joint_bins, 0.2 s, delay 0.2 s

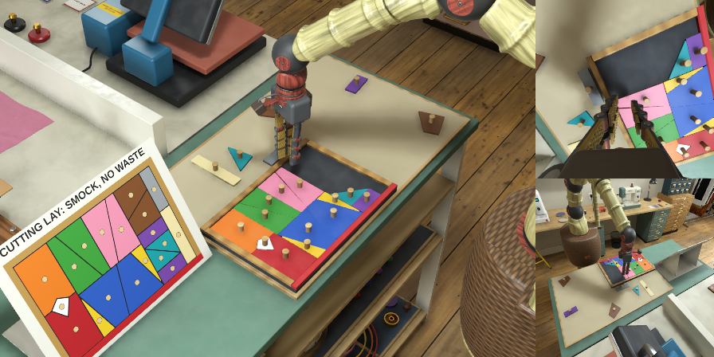R joints -17 21 29 80 0 49 122, 627 188 93, -1 0 -100, -96 27 1, 25. Torso joints 243. Base. Camera -300 1231 1354, 50 -52 -69, -73 -69 -1

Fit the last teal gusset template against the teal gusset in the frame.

128 154 116 99 127 143 134 48 128 128 128 128
